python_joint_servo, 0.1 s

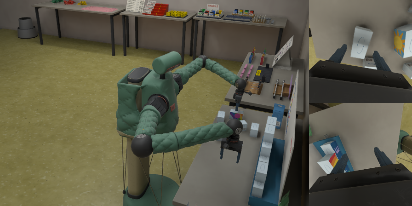R joints 133 77 -123 117 -78 94 132, 615 -486 250, 0 0 -100, -100 7 0, 79. L joints 104 81 -107 126 -90 86 42, 578 447 108, 0 0 -100, -4 -100 0, 79. Torso joints 602. Base. Camera 679 -1992 1334, -29 84 -46, 94 33 1
right.servo_j([2.323, 1.350, -2.152, 2.050, -1.365, 1.635, 2.305])
right.gripper.move(0.079)
left.servo_j([1.823, 1.410, -1.873, 2.194, -1.571, 1.502, 0.740])
left.gripper.move(0.079)
torso.move(0.602)
base.move(0.000, 0.000, 0.000)

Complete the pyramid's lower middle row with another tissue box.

left.servo_j([1.817, 1.410, -1.875, 2.194, -1.576, 1.496, 0.740])
